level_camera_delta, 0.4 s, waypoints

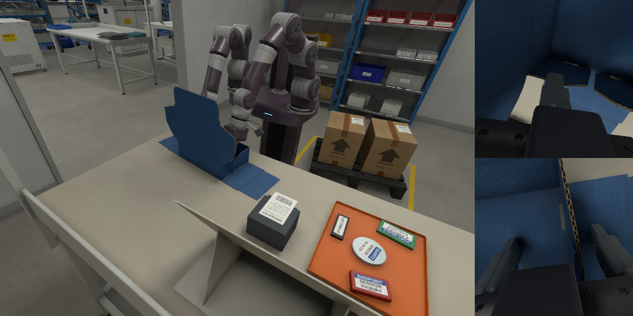R -168 572 915, -27 90 -35, -79 0 61, 94. L -11 503 743, -22 94 -26, 60 34 72, 0. Base. Camera 592, 2 56 83, 100 -4 0

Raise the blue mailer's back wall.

R500506501498502499500 L500503502500500500500 B500500500
